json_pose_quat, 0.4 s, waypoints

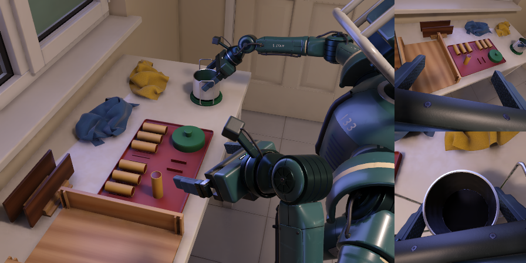R 584 -493 877, 67 21 -71, 31 -95 0, 101. L 347 259 1187, 75 -44 -50, -49 -87 4, 110. Base. Camera 202 749 1669, 25 -74 -62, -95 -32 0
{"right": {"position": [0.584, -0.493, 0.877], "rotation": [0.058, -0.912, -0.144, -0.379], "gripper": 0.101}, "left": {"position": [0.347, 0.259, 1.187], "rotation": [0.142, 0.840, -0.208, 0.481], "gripper": 0.110}, "base": [0.000, 0.000, 0.000]}

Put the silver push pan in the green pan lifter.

{"right": {"position": [0.583, -0.492, 0.867], "gripper": 0.092}, "left": {"position": [0.347, 0.259, 1.188]}}
